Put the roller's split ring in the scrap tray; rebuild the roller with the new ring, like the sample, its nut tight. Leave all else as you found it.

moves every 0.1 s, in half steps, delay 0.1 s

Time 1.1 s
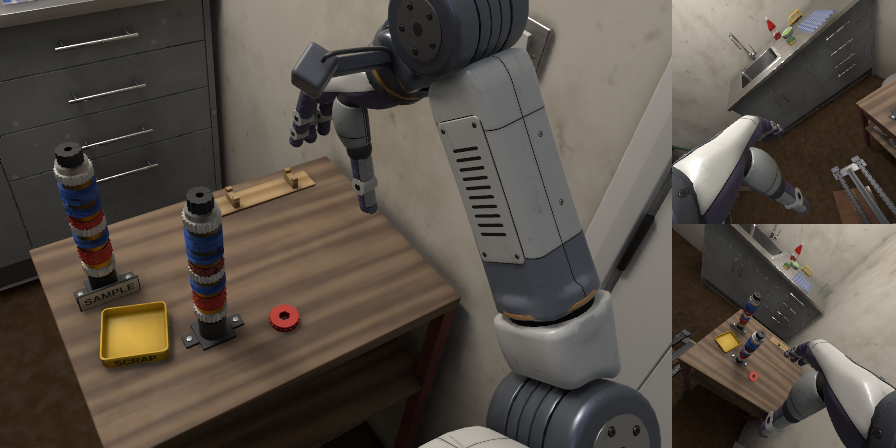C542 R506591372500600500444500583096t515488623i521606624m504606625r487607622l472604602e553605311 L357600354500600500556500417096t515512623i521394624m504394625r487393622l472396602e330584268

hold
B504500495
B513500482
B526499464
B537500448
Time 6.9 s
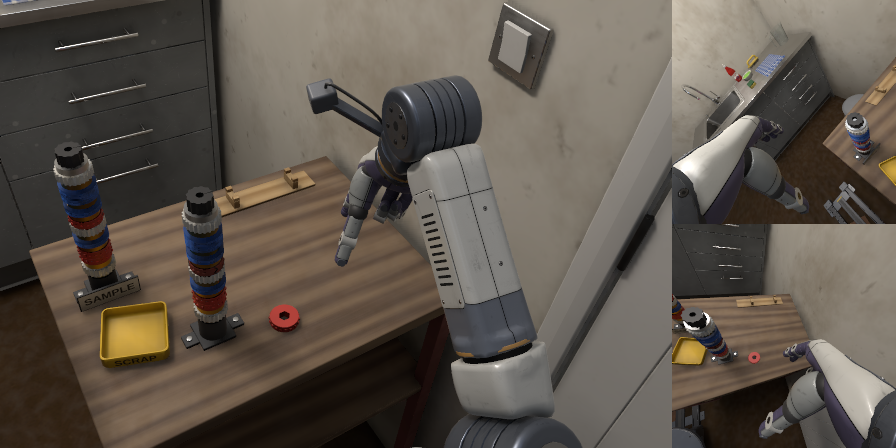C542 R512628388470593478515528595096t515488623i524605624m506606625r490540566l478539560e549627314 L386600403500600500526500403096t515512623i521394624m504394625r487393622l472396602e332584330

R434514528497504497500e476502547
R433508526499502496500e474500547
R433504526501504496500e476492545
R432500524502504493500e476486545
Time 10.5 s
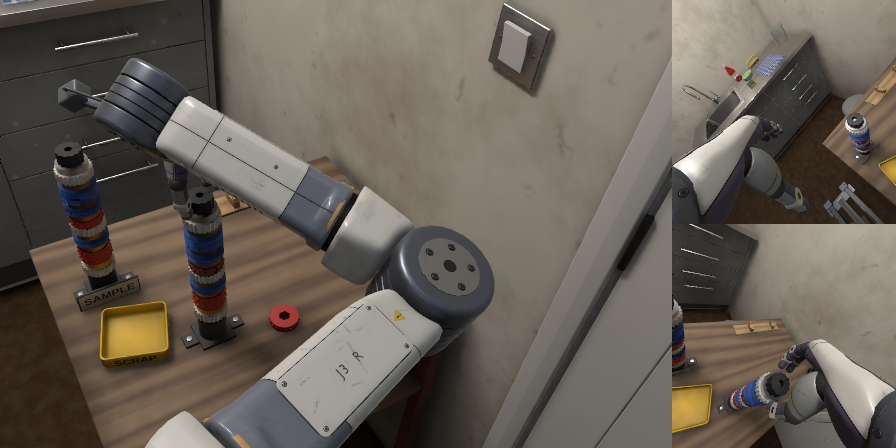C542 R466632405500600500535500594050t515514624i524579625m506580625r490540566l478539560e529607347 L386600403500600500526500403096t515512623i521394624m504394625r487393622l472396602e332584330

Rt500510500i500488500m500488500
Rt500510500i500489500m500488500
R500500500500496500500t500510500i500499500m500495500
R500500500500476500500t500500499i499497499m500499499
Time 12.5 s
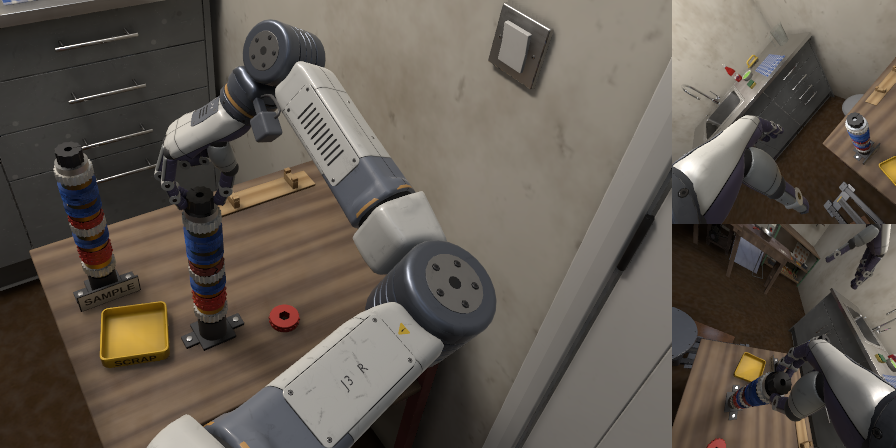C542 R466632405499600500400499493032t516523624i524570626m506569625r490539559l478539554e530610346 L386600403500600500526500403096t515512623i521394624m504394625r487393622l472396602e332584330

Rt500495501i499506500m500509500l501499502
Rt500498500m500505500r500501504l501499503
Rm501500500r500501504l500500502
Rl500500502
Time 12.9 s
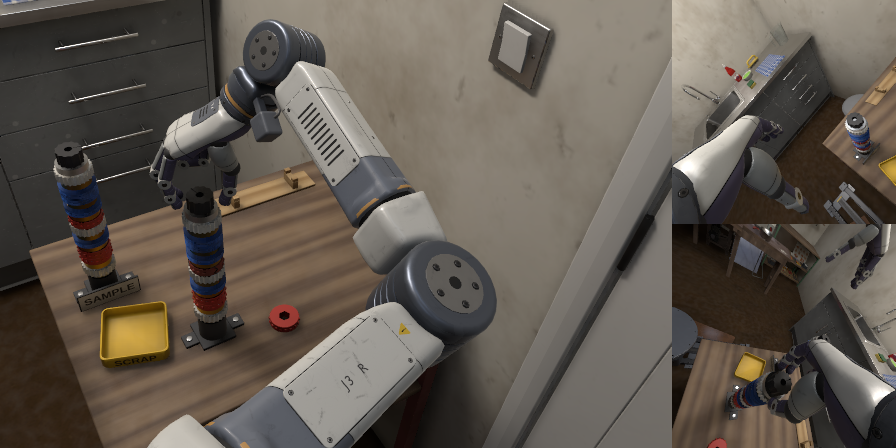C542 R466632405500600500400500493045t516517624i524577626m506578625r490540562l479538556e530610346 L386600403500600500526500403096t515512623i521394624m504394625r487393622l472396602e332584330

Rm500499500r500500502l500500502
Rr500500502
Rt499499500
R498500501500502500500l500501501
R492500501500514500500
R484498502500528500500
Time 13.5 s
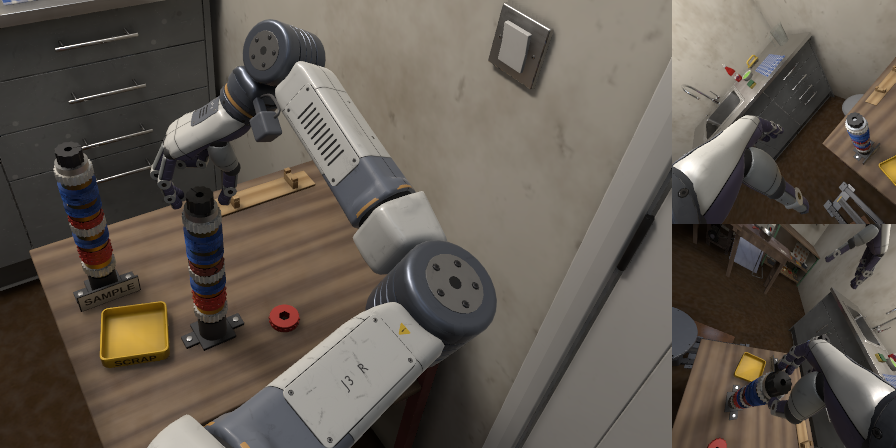C542 R466632405500600500400500494045t515517624i523577626m506576625r490540566l479539559e530610346 L386600403500600500526500403096t515512623i521394624m504394625r487393622l472396602e332584330

R480498516502536499500
R482498532502538499500e499488503
R474498535500538500500t500503500e491492510
R465498527500538500500t500506500e489498510
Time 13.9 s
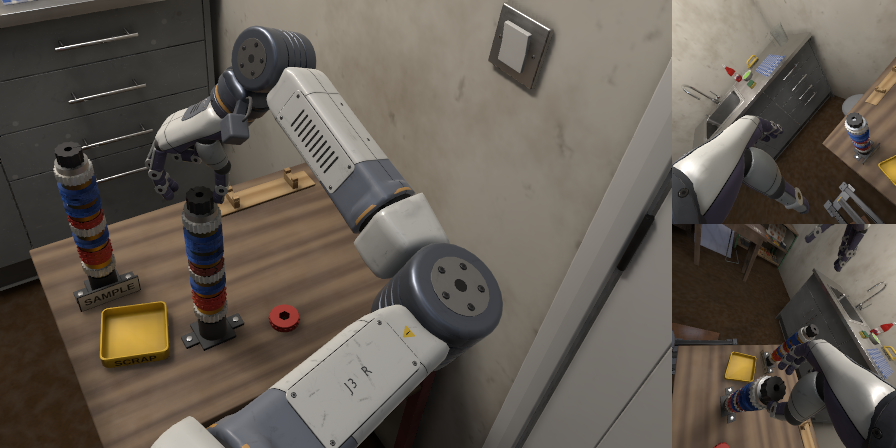C542 R463632408500600500402500517049t515513624i523577626m506576625r490540566l479539559e531609345 L386600403500600500526500403096t515512623i521394624m504394625r487393622l472396602e332584330

R460500512500538500500t501508500e495500504
R462498494501538502500t504510500e505494496
R477498476501538502500t508510500
R494498466500538500500t511506501
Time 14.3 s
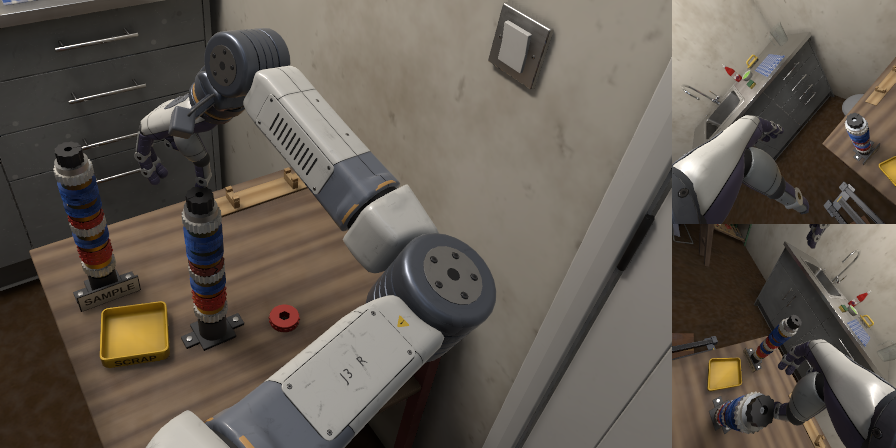C542 R456632412500600500410500544046t507516624i523577626m506576625r490540566l479539559e530608346 L386601403500600500526500403096t515512623i521394624m504394625r487393622l472396602e332584330

R518500466500538500500t510499501
R536502475500540500500t507494501
R548502491500540500500t502492501
R548504504500536500500t498490501
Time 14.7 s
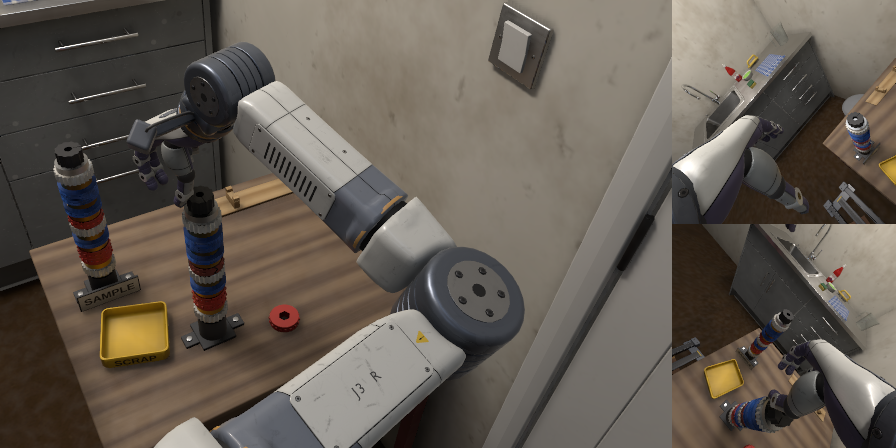C542 R457631406500600500426499567036t521526624i523577626m506576625r490540566l479539559e536607340 L385600403500600500526500403096t515512623i521394624m504394625r487393622l472396602e332584330

R534502507499524498500t494491501
R517502507499510498500t492494500
Rt492497500
Rt494499500
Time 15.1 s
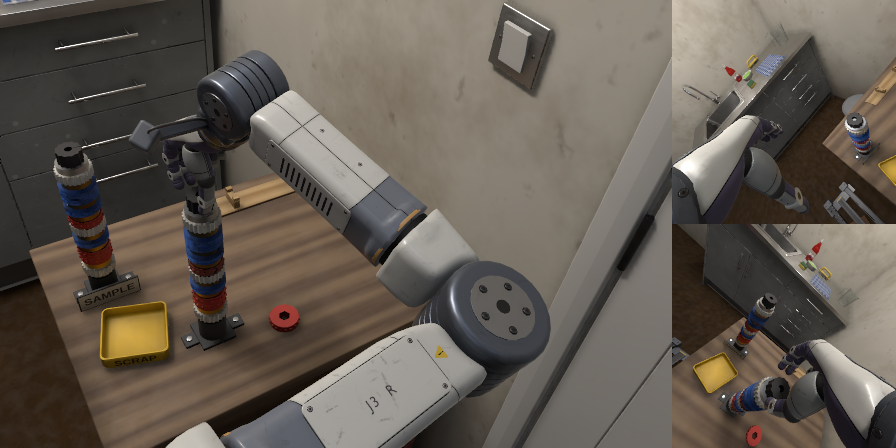C542 R464632407500600500439500579047t519515625i523577626m506576625r490540566l479539559e539606336 L386600403500600500526500403096t515512623i521394624m504394625r487393622l472396602e332584330

R501500502500502500500t495501500
R509500514500514500500t497503499
R515500531500528500500
R510500541500536500500t500504499
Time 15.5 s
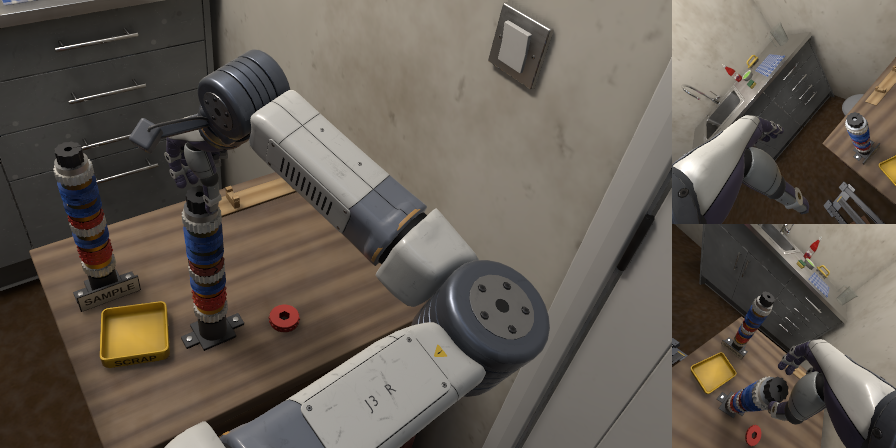C542 R465632408500600500442500581048t513514625i523577626m506576625r490540566l479539559e539606337 L386600403500600500526500403096t515512623i521394624m504394625r487393622l472396602e332584330

R496500542500538500500
R482500534500538500500t502506500
R473498520500538500500t504507500
R470498500500538500500t508507501e473492526
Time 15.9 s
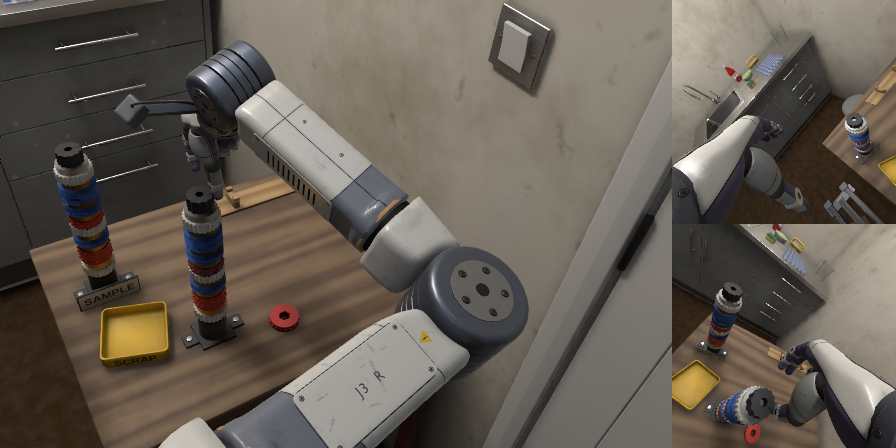C542 R465632417500600500469500595047t507515623i523577626m506576625r490540566l479539559e533607343 L386600403500600500526500403096t515512623i521394624m504394625r487393622l472396602e332584330

R472500480500538500500t510504501e483490517
R485502465502540499500t511498501
R501504455501540497500t509491502
R523504458499538498500t504488502
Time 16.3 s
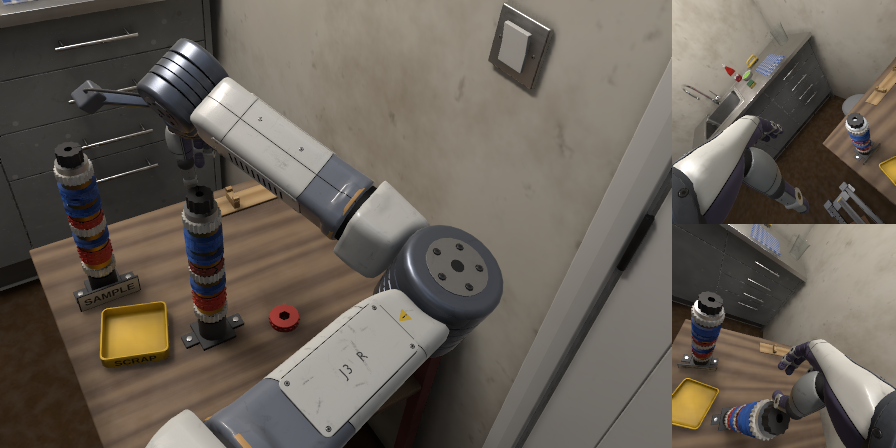C542 R461631414499600500493500600033t516529623i523577626m506576625r490540566l479539559e531605346 L386600403500600500526500403096t515512623i521394624m504394625r487393622l472396602e332584330

R535502468498536501500t498487502
R530500483500524500500t495490501
R514500493500510500500t493493500
Rt492498499
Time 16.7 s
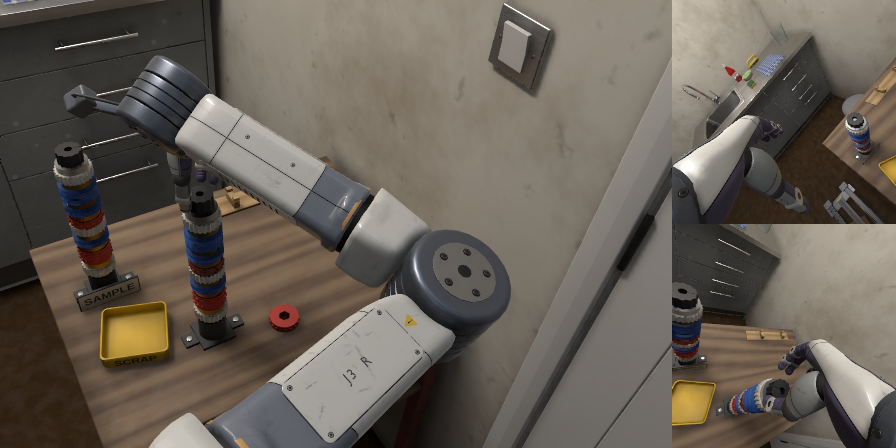C542 R466631408500600501517500599047t523515625i523577626m506576625r490540566l479539559e533605344 L386600403500600500526500403096t515512623i521394624m504394625r487393622l472396602e332584330

Rt495501499
R501500502t497504500
R515500505499502498500t499504500
R530500513500506500500t500505500
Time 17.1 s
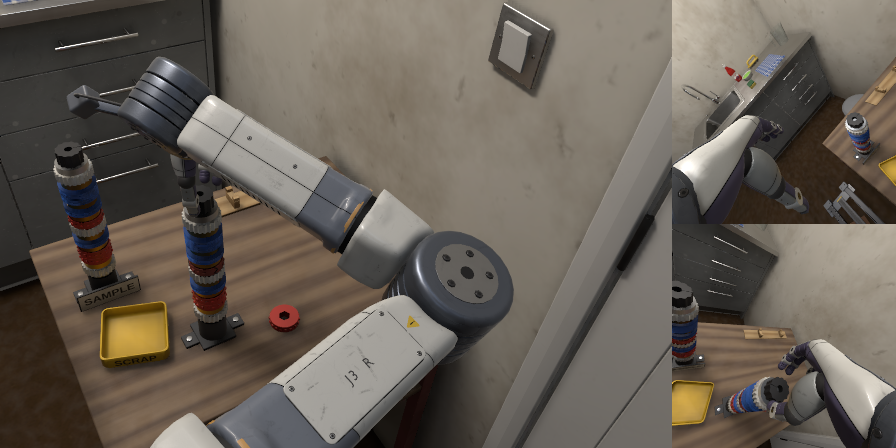C542 R466631408500600500518500598049t515513625i523577626m506576625r490540566l479539559e533605344 L386600403500600500526500403096t515512623i521394624m504394625r487393622l472396602e332584330

R531500527500508500500t499506500
R520502539500508500500t499508500
R500502542500508500500t501511499
R482500538500510500500t504512499
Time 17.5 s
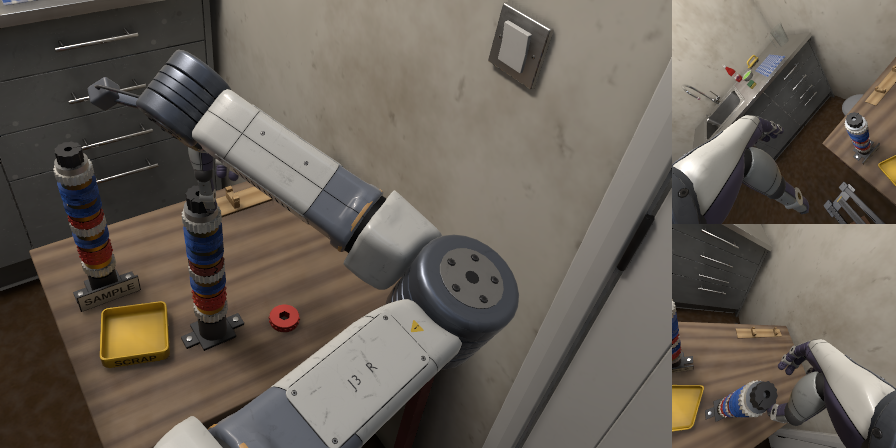C542 R472631412500600500523500597052t511510625i523577626m506576625r490540566l479539559e533605343 L386600402500600500526500403096t515512623i521394624m504394625r487393622l472396602e332584330

R466500518500510500500t506509499
R457500498502508499500t509505500
R466500476502508499500t508499501
R478500461500508500500t506493502
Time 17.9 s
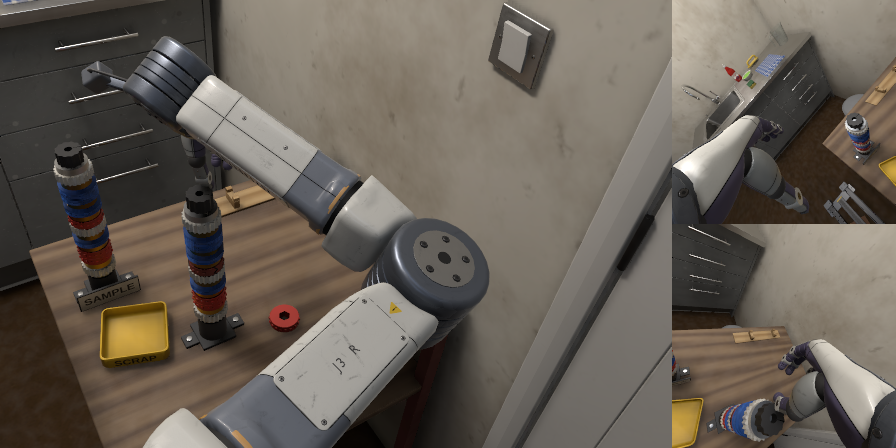C542 R467631416500600500529500596034t513528622i523577626m506576625r490540566l479539559e527606349 L386600403500600500526500403096t515512623i521394624m504394625r487393622l472396602e332584330

R499502456500508500500t503488502e508494493
R517504458500508500500t498484503
R522502471t494485502
R515502488497502499500t491488501
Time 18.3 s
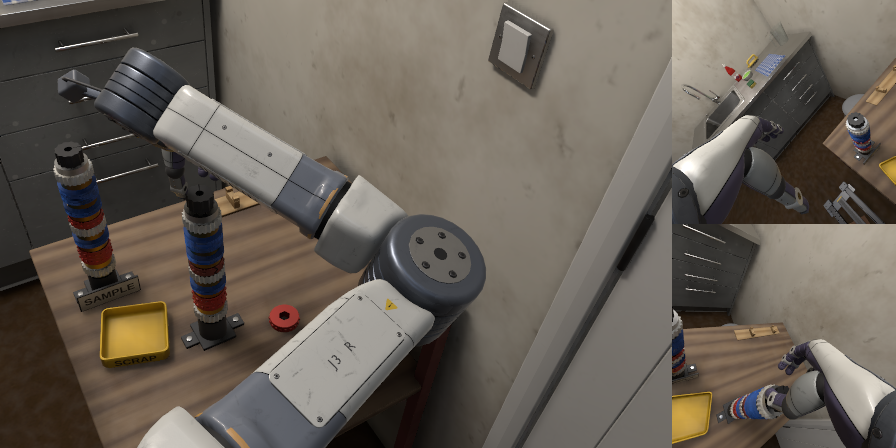C542 R465631409500600501534499594039t526523624i523577626m506576625r490540566l479539559e528605348 L385600403500600500526500403096t515512623i521394624m504394625r487393622l472396602e332584330

Rt490494500
Rt493498499
R498500501500500500500t497503500
Rt500505500
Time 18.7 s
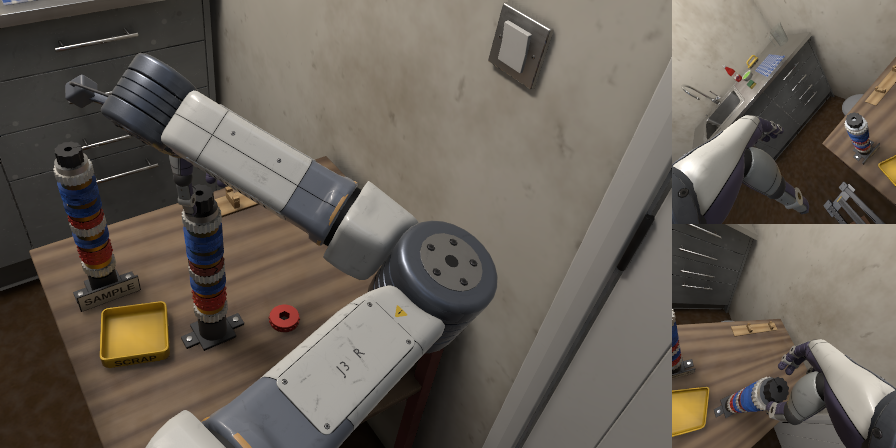C542 R467631408500600500535500594051t515511625i523577626m506576625r490540566l479539559e530605347 L386600403500600500526500403096t515512623i521394624m504394625r487393622l472396602e332584330

R509500501t502505500
R525500506t502505500
R533500516t501506499
R530500530t500508499
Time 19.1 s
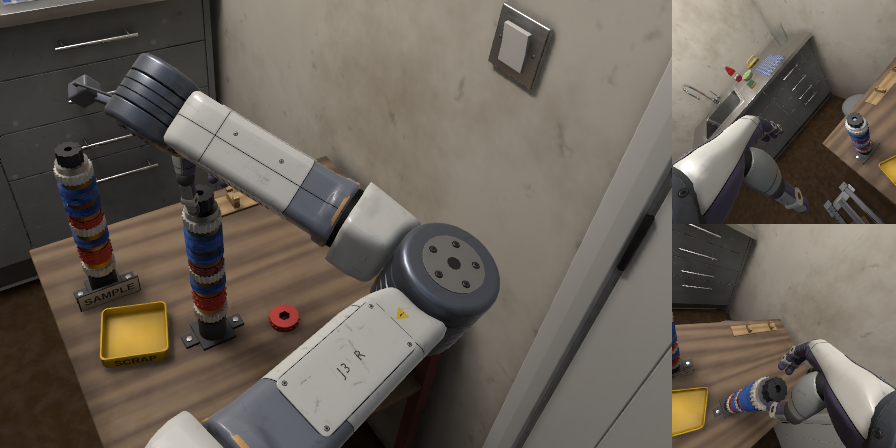C542 R468631408500600500535500594050t516512625i523577626m506576625r490540566l479539559e531605346 L386600403500600500526500403096t515512623i521394624m504394625r487393622l472396602e332584330

R515500541t500511499
R493500545t503513499
R472500533t506512500
R458500513t507506500
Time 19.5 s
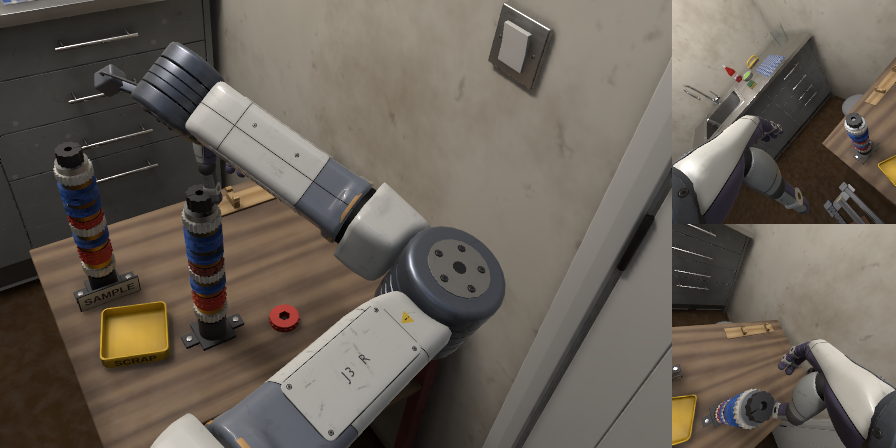C542 R472631414500600499535501594046t509516624i523577626m506576625r490540566l479539559e530605346 L386600403500600500526500403096t515512623i521394624m504394625r487393622l472396602e332584330

R458500489t508500501
R468500469t507495501
R485500457t505490502
R505502456t500485502e520494484
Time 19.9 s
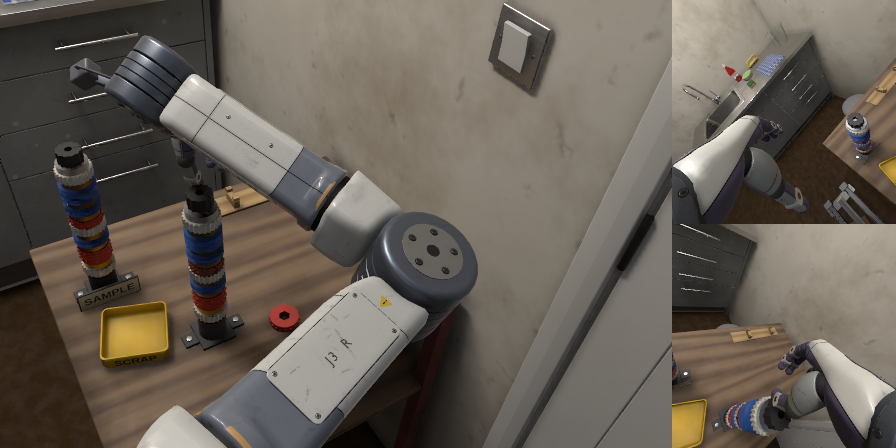C542 R465631414500600500535500594031t519531622i523577626m506576625r490540566l479539559e526605350 L386600403500600500526500403096t515512623i521394624m504394625r487393622l472396602e332584330

R517502464t495484502
R516502479t491485501
Rt490492500
Rt492497500
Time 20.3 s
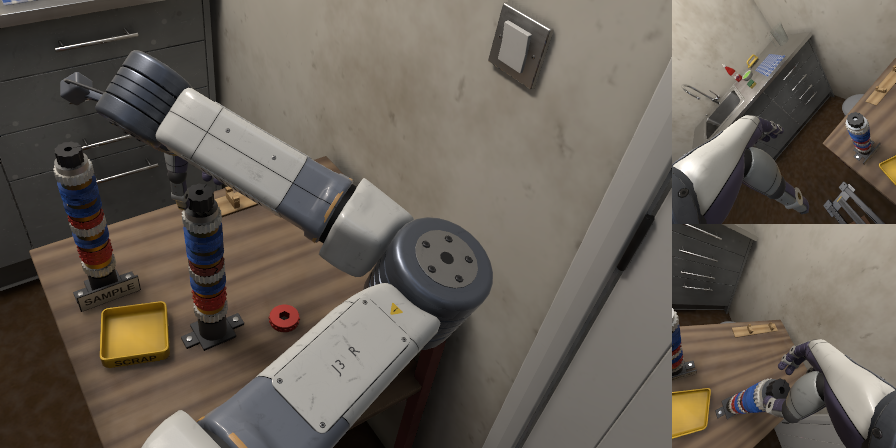C542 R466631407500600500535500594048t520514625i523577626m506576625r490540566l479539559e529605347 L386600403500600500526500403096t515512623i521394624m504394625r487393622l472396602e332584330

Rt497504500
Rt500506500
hold
Rt501505500
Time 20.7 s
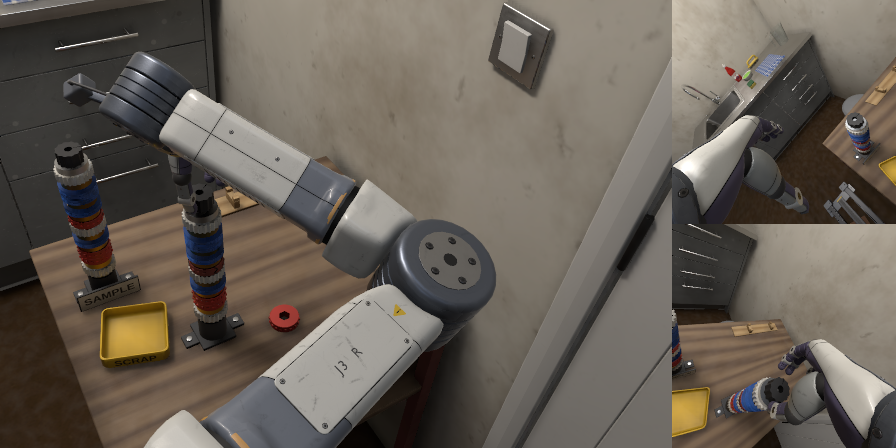C542 R466631408500600500535500594049t514513625i523577626m506576625r490540566l479539559e529605347 L386600403500600500526500403096t515512623i521394624m504394625r487393622l472396602e332584330

Rt501505500
hold
Rt501506500
Rt502506499
R503500501t502506499
R515500505t502506499
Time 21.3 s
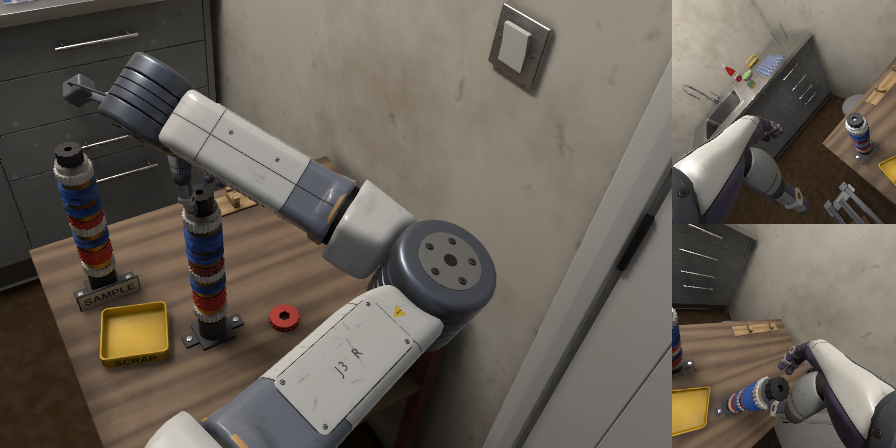C542 R466631407500600500535500594047t514515625i523577626m506576625r490540566l479539559e529605347 L386600403500600500526500403096t515512623i521394624m504394625r487393622l472396602e332584330

R529498511t501506499
R533498522t500508499
R528500537t499511499
R510500545t501514499
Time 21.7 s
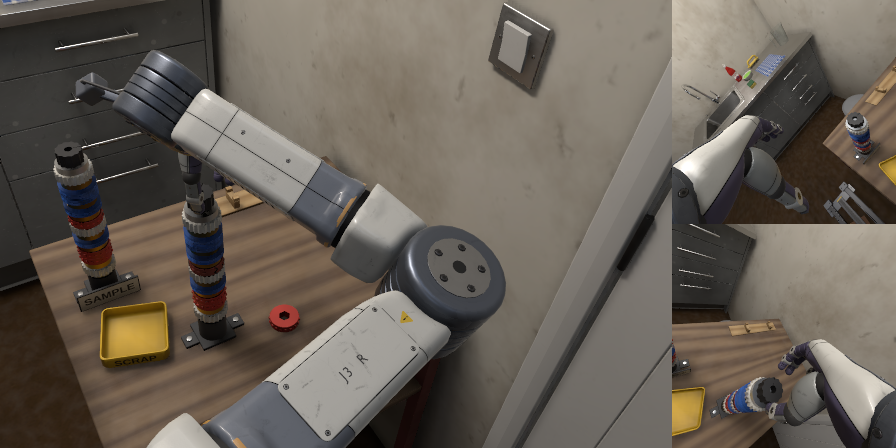C542 R471631409500600499535500594052t513510624i523577626m506576625r490540566l479539559e532605345 L386600402500600500526500403096t515512623i521394624m504394625r487393622l472396602e332584330

R486500543t505515499
R467500527
R455500505t507504500
R462500482t506498501
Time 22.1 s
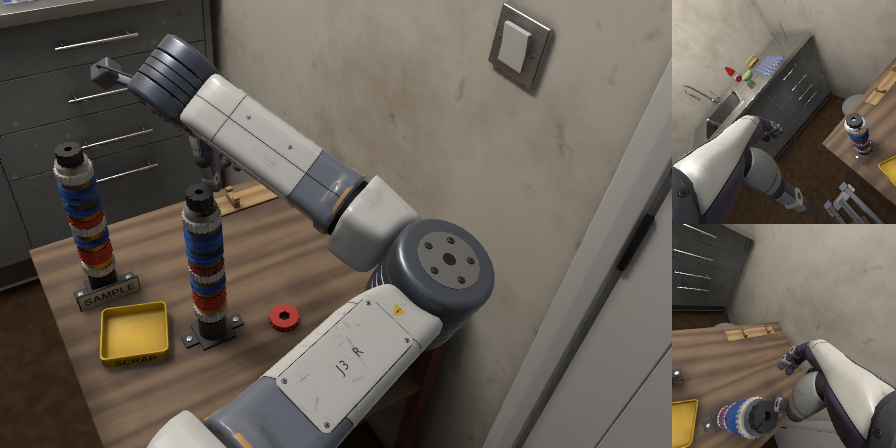C542 R470631416500600500535501594035t512527623i523577626m506576625r490540566l479539559e528605348 L386600403500600500526500403096t515512623i521394624m504394625r487393622l472396602e332584330

R475502466t504493502
R494502460t501490502
R509504459t498486503
R512504462t493484502
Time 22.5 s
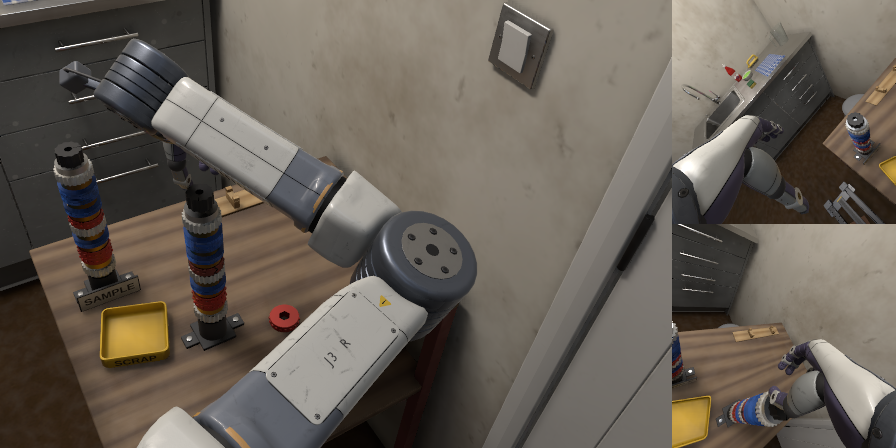C542 R464630411500600500535500594034t524528623i523577626m506576625r490540566l479539559e527605349 L385600403500600500526500403096t515512623i521394624m504394625r487393622l472396602e332584330

R509504467t490486501
R505502479t490492500
Rt497500500
Rt499504500
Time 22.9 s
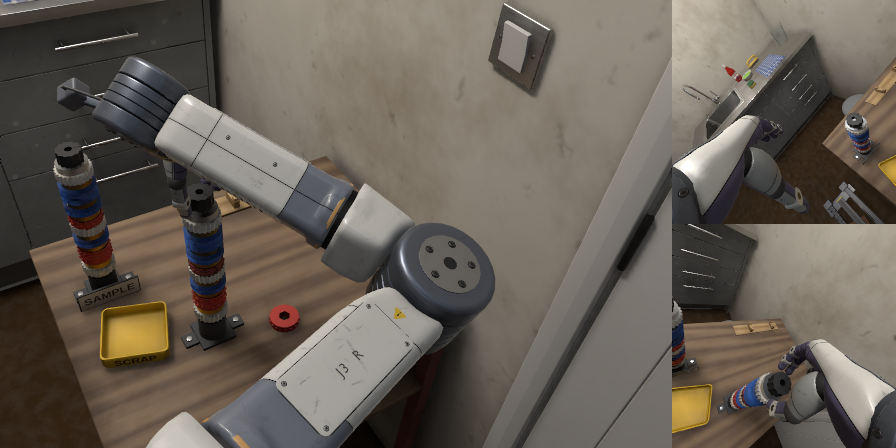C542 R466631405500600500535500594049t515513625i523577626m506576625r490540566l479539559e529606347 L386600403500600500526500403096t515512623i521394624m504394625r487393622l472396602e332584330

hold
Rt501506500i500495500m500495500
Rt500513500i500487500m500488500
Rt500513500i500487500m500488500
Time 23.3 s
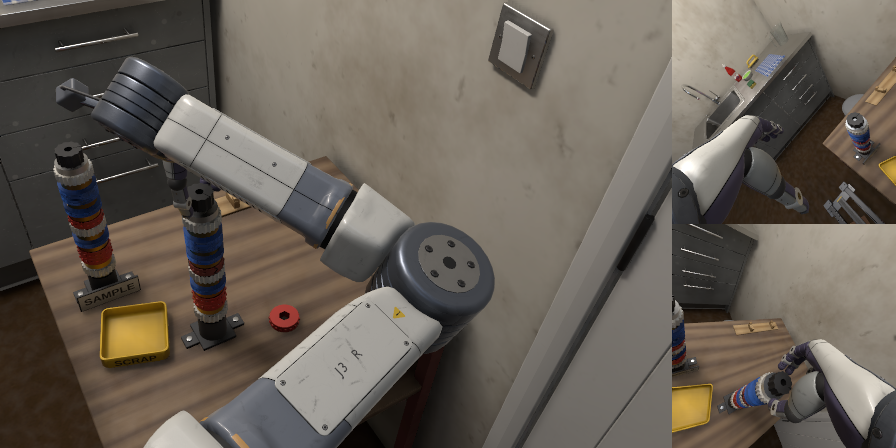C542 R465631405500600500535500594044t515517625i523576626m506576625r490540566l479539559e529606347 L386600403500600500526500403096t515512623i521394624m504394625r487393622l472396602e332584330

Rt500506500i500497500m500496500
Rt501504498i500498498m500500498r500500499
Rt502511496i499495497m500497497r500500497l500500498
R500500500500498500500t502516495i499491497m500494497l501500497
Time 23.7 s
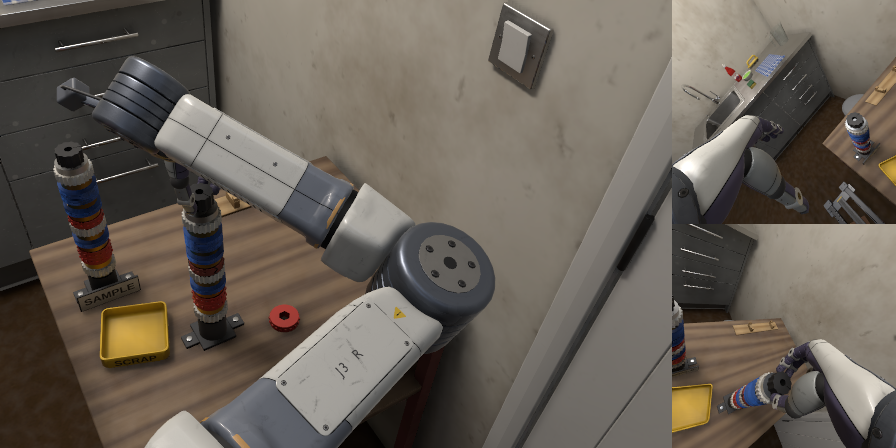C542 R466631405500600500535500594030t515525625i524569625m506569625r490540566l479539559e529606347 L386600403500600500526500403096t515512623i521394624m504394625r487393622l472396602e332584330

R500498500500480500500r500500497e518490485
R500498500500458500500i499490498m500493498r500500497l501501498
R500498500500434500500t501515496r500500497l500500498
R500498500501418502500r500500497l500500498
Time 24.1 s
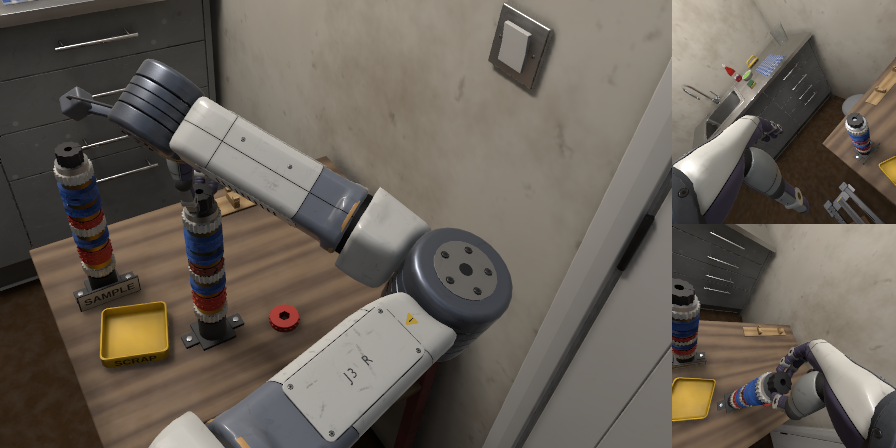C542 R466631405501600499507501600028t515526624i524569625m506568624r490540561l479540556e535605342 L386600403500600500526500403096t515512623i521394624m504394625r487393622l472396602e332584330

R499498498501410502500r500500497l500500498
R499498498500408500500
R497498499500408500500r500501497l500501498
R497498499501408502500
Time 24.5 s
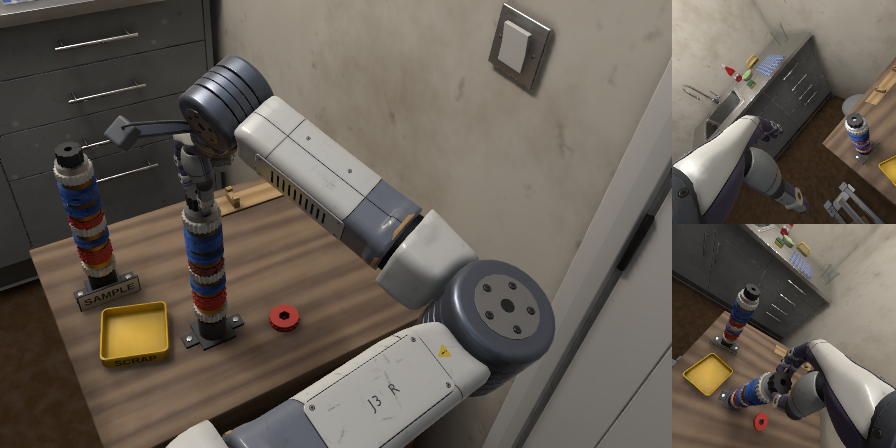C542 R466631405501600499452501588028t515526624i524569625m506568625r491540559l479540554e540605336 L386600403500600500526500403096t515512623i521394624m504394625r487393622l472396602e332584330

R499498498501408502500
R499498498500410500500r499501499l500501498
R500500500500422500500
R498502501500438500500e477502525
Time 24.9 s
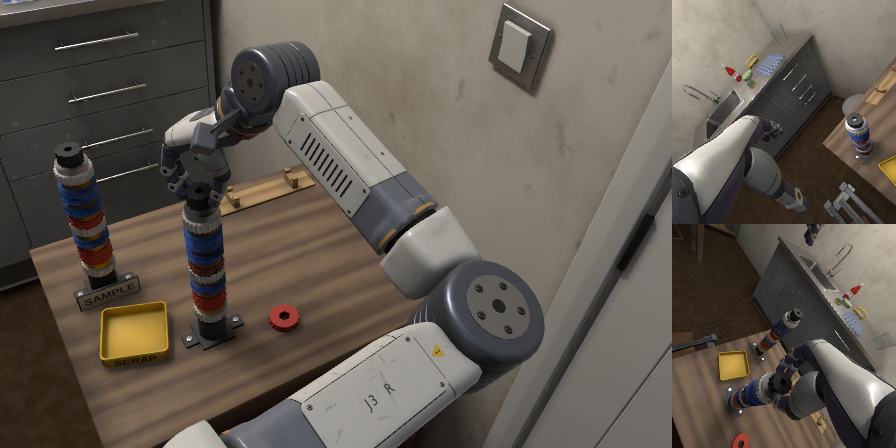C542 R466631405500600500408500540028t514526624i524568625m506568625r490541557l478541551e539607337 L386600403500600500526500403096t515512623i521394624m504394625r487393622l472396602e332584330

R499498498500462500500r500502499
R499492498
hold
hold
